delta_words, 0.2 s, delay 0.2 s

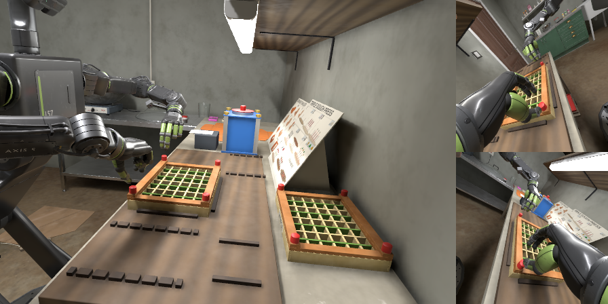R -228 276 683, 5 92 38, 31 -38 87, 30, tips 15 24 124, 24 69 125, 6 69 125, -10 40 66, -22 39 59. L -205 277 962, -2 91 -41, -12 40 91, 33, tips 15 -23 124, 24 -71 126, 6 -71 126, -10 -40 66, -21 -39 59. Base. Camera 1232, 2 28 96, 100 -7 0

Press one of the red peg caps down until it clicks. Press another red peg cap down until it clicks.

R left 2 near 16 tipaway 2 ccw 4 tipright 1 open 1t500500500i500501500m500501500r500500500l500500500 L left 1 near 1 cw 1 open 1t500500500i500500500m500500500r500500500l500500500
